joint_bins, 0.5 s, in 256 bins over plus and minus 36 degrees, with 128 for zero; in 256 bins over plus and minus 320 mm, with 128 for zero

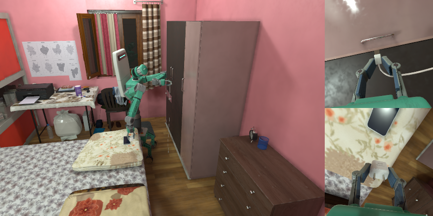R joints 132 40 -64 104 57 -36 -61, 154 -743 763, 1 1 -100, 84 54 1, 41. L joints 103 13 92 122 14 99 3, 507 -33 1159, 98 -18 0, 0 0 -100, 16. Torso joints 232. Base. Camera 693 -2436 1892, -11 91 -41, 99 12 0

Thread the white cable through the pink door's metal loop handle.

128 128 128 128 128 128 128 70 128 128 128 128 128 128 128 0 128 132 127 125
